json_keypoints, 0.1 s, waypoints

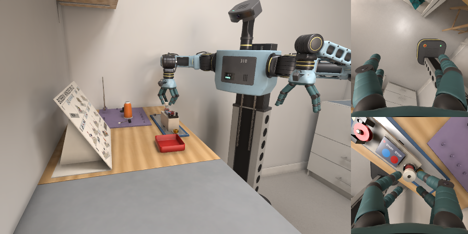R 356 -281 131, 0 0 -100, 25 -97 0, 29, tips 18 -23 131, 19 22 131, -19 23 131, -19 -23 131. L 285 360 219, 0 0 -100, 0 -100 0, 112, tips 19 66 131, 19 -66 131, -19 -66 131, -19 66 131. Base. Camera 1187 594 406, -68 -67 -29, -70 71 2
{"right": {"points": [356.4, -280.4, 251.0, 350.3, -256.7, 131.0, 362.5, -304.4, 131.0], "thumb": [18.4, -23.0, 131.3], "index": [18.6, 22.5, 131.2], "middle": [-18.6, 22.8, 131.0], "ring": [-18.6, -22.9, 130.8]}, "left": {"points": [285.4, 360.1, 339.4, 285.2, 294.2, 219.4, 285.0, 425.9, 219.4], "thumb": [18.6, 66.1, 131.0], "index": [18.6, -66.1, 131.0], "middle": [-18.6, -66.1, 131.0], "ring": [-18.6, 66.1, 131.0]}, "base": [0.0, 0.0, 0.000]}

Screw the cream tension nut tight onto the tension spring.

{"right": {"points": [367.1, -292.2, 250.5, 344.4, -282.1, 130.5, 389.7, -302.3, 130.5], "index": [18.6, 23.2, 131.2], "middle": [-18.6, 22.4, 131.1], "ring": [-18.6, -21.5, 130.9]}, "left": {"points": [286.0, 359.8, 339.2, 285.9, 294.0, 219.2, 285.8, 425.7, 219.3]}, "base": [-0.2, 0.1, 0.000]}
